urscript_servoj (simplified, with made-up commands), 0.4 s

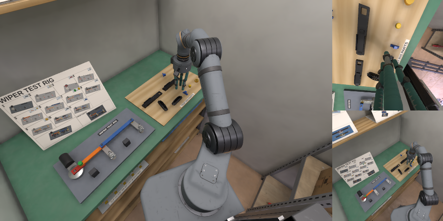R joints 47 -39 48 66 -22 77 -28, 625 -177 85, -1 0 -100, -3 -100 0, 31. Torso joints 745. Camera 10 143 731, 57 -21 -79, -35 -94 0
servoj([0.8165, -0.6770, 0.8457, 1.1596, -0.3773, 1.3513, -0.4926])
rq_move(193)
set_torso([0.745])

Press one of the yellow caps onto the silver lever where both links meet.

servoj([0.6106, -0.2611, 1.0866, 0.6759, -0.4945, 1.6509, -0.5931])
